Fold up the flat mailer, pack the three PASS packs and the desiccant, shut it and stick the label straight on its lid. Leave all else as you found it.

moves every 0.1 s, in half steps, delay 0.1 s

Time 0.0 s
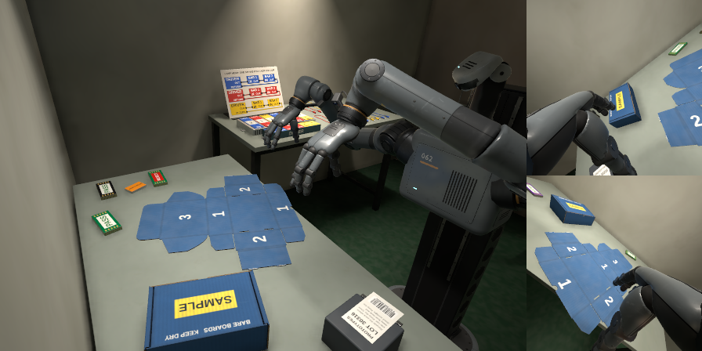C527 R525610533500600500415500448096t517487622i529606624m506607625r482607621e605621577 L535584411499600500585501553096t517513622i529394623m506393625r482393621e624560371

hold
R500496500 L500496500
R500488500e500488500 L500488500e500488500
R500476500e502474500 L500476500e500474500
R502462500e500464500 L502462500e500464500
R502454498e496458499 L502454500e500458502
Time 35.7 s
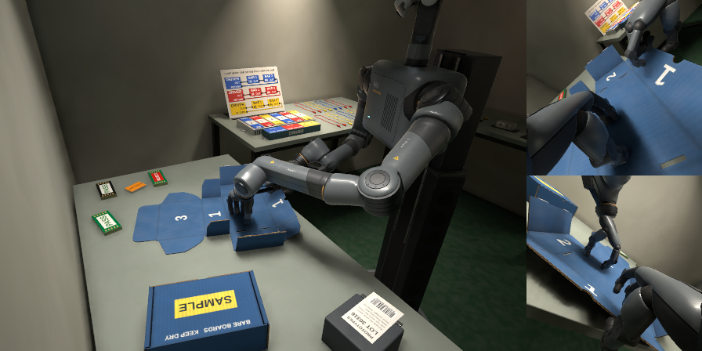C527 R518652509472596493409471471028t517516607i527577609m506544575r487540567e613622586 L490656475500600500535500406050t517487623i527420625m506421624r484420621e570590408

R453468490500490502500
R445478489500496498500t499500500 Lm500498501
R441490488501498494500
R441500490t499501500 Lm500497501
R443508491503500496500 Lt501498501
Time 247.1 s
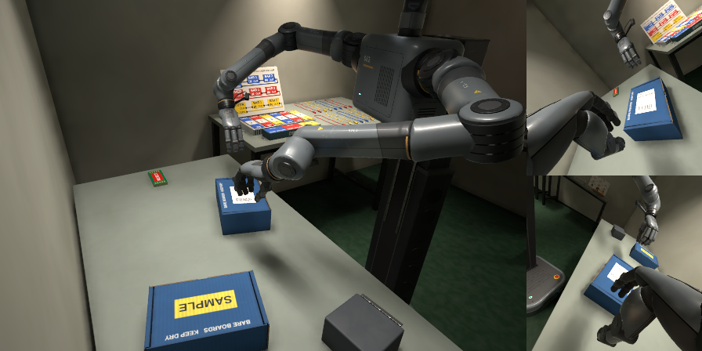C527 R478614538506600502522501402066t517505624i527588625m506588625r484588621e531524601 L499611439484597519564525428020t517471624i525435625m506435625r486435621e598542378

hold
hold
hold
hold
hold
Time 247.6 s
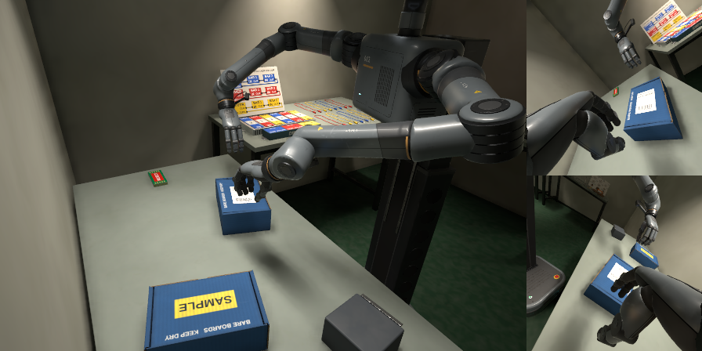C527 R478614537506600502522501402066t517505624i527588625m506588625r484588621e531524601 L499611439484597519564525428020t517471624i525435625m506435625r486435621e598542378

done
